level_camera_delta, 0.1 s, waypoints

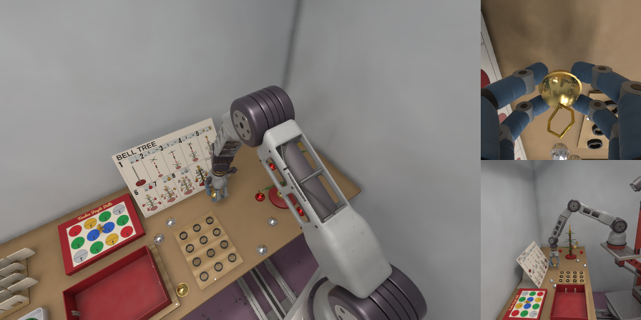R -108 893 527, -17 98 -12, 58 0 -81, 21, tips 19 -19 146, 18 18 145, -18 18 146, -18 -19 145. Base. Camera 939, 0 78 63, 100 0 0

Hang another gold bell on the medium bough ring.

R520466521500500500485t500503499i500494498m500494498r500506498 B499500500
